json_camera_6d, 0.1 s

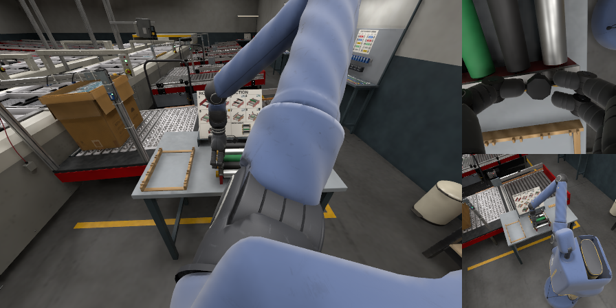R -54 45 859, 0 81 59, -18 58 -80, 33, tips 0 -29 159, 15 26 160, -15 27 160. Base. Head -74 37. Camera 652, 0 -80 -60
{"arm": {"position": [-0.054, 0.045, 0.859], "rotation": [0.984, 0.101, -0.145, -0.177, 0.579, -0.796], "gripper": 0.033, "thumb": [0.000, -0.029, 0.159], "index": [0.015, 0.026, 0.160], "middle": [-0.015, 0.027, 0.160]}, "base": [0.000, 0.000, 0.000], "head": [-1.288, 0.640]}

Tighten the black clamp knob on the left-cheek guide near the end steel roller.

{"arm": {"position": [-0.054, 0.045, 0.859], "rotation": [0.971, -0.144, 0.192, 0.240, 0.570, -0.786], "gripper": 0.034, "thumb": [0.000, -0.029, 0.159], "index": [0.015, 0.026, 0.159], "middle": [-0.015, 0.027, 0.160]}, "base": [0.000, 0.000, 0.000], "head": [-1.287, 0.640]}
